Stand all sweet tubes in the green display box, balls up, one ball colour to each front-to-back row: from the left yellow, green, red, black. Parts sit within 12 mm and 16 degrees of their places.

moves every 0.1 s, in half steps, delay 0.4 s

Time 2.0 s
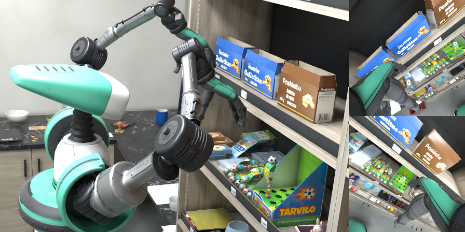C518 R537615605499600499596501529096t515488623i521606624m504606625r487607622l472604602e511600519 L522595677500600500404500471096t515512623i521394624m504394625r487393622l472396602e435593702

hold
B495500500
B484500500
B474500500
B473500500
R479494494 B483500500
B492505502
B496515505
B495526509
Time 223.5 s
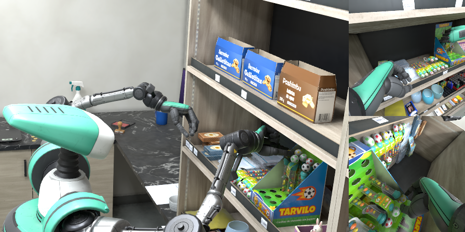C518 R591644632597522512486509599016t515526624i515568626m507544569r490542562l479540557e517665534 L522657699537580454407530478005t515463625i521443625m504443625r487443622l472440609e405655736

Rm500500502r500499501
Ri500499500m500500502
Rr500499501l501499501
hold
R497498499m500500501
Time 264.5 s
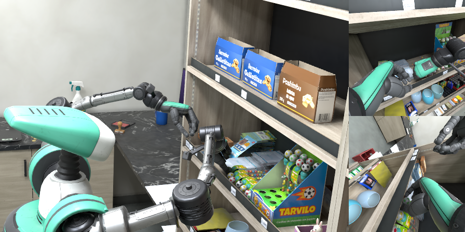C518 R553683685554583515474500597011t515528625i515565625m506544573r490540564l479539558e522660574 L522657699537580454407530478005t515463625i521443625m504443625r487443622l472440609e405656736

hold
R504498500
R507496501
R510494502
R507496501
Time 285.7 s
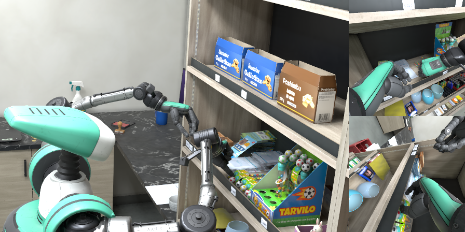C518 R555681677563576513481500598018t515524625i515570625m506543574r490541566l478539559e526677572 L522657699537580454407530478005t515463625i521443625m504443625r487443622l472440609e405656736

R508512494
R505510497
R502504499
hold
Rt500504500i500497500
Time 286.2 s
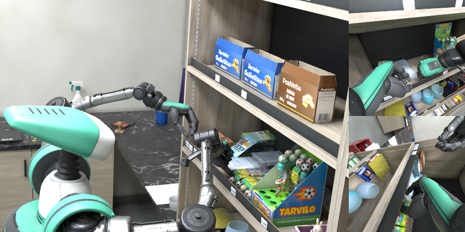C518 R556682678563576513480500598018t515524625i515570625m506543574r490541566l478539559e525678573 L522657699537580454407530478005t515463625i521443625m504443625r487443622l472440609e405656736

Rt500506500i500495500
Rt500506500
Rt500506500i500495500
Rt500505500i500495500
Rt500501499i500498499
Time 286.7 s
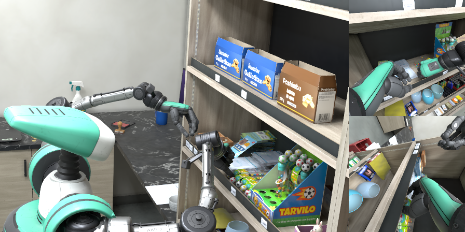C518 R557684678563576513480500598017t515524625i515570625m506543574r490541566l478539559e526679572 L522657699537580454407530478005t515463625i521443625m504443625r487443622l472440609e405656736

Ri500499499m500500499
Rr500500499l501500499
hold
Rm500500499
hold
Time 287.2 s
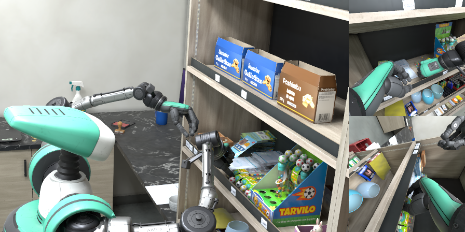C518 R557684678563576513480500598009t515530625i515566626m506543574r490541566l478539559e526679572 L522657699537580454407530478005t515463625i521443625m504443625r487443622l472440609e405656736

hold
hold
R497490499500500496500
R495480498501500488500
R490464498504500480500
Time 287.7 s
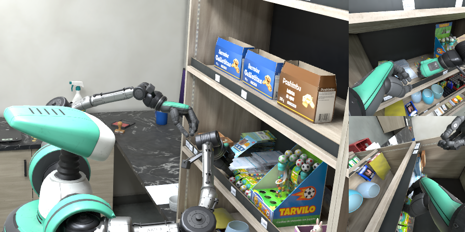C518 R557684678563576513480500598010t515529624i515566625m506544573r490540565l479539558e526679572 L522657699537580454407530478005t515463625i521443625m504443625r487443622l472440609e405656736

R490454498505500473500
R495444498507500468500
R499442498507500463500
R504442500507500463500
R507444501507500463500e497476490
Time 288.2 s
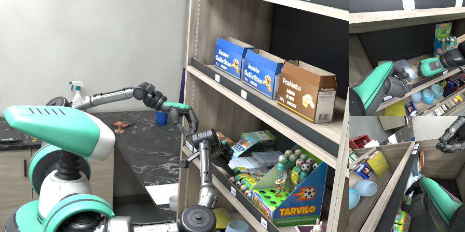C518 R556680678569572514480500598010t515529624i515566625m506544573r490540565l479539558e526678571 L522657699537580454407530478005t515463625i521443625m504443625r487443622l472440609e405656736

R514446502507500463500e498484492
R520450504508500461500e499490494
R527458505506500462500
R531462505507500463500
R537466507507500463500
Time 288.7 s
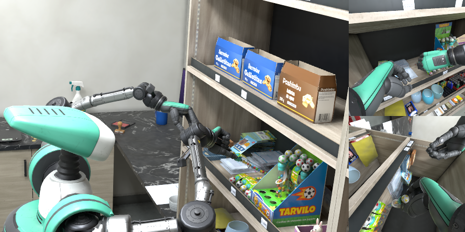C518 R557665678587547517481500598010t515529624i515566625m506544573r490540565l479539558e525673569 L522657699537580454407530478005t515463625i521443625m504443625r487443622l472440609e405656736

R537472507508498465500
R529480506507498472500
R521488503504500480500
R512494501501500488500
hold
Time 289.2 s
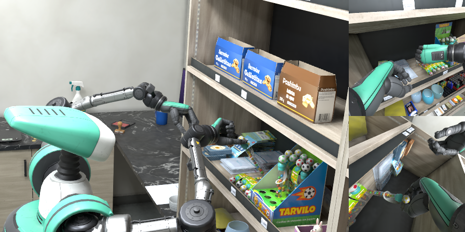C518 R565653679597516519481500598010t515529624i515565625m506544573r490540565l479539558e525672568 L522657699537580454407530478005t515463625i521443625m504443625r487443622l472440609e405656736

hold
hold
hold
hold
hold
